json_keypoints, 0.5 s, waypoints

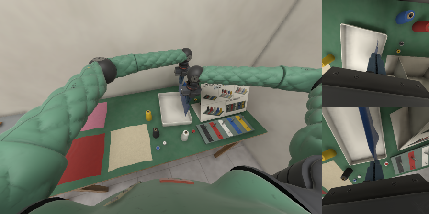R 603 -264 206, 0 1 -100, -4 -100 0, 2. L 818 -273 205, 0 0 -100, -4 -100 0, 2. Base. Head -8 50. Camera 142 -19 746, 63 -9 -77, -14 -99 0
{"right": {"points": [603.7, -264.6, 326.3, 603.7, -253.0, 206.4, 602.8, -275.0, 206.3]}, "left": {"points": [818.0, -273.1, 325.4, 817.9, -283.9, 205.4, 818.8, -261.7, 205.5]}, "base": [0.0, 0.0, 0.000], "head": [-0.141, 0.872]}

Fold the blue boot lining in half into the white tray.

{"right": {"points": [603.1, -275.0, 289.8, 603.3, -262.4, 169.9, 602.4, -286.3, 169.7]}, "left": {"points": [816.6, -284.1, 288.8, 816.8, -296.4, 168.8, 817.7, -272.3, 168.8]}, "base": [0.3, -0.3, -0.001]}
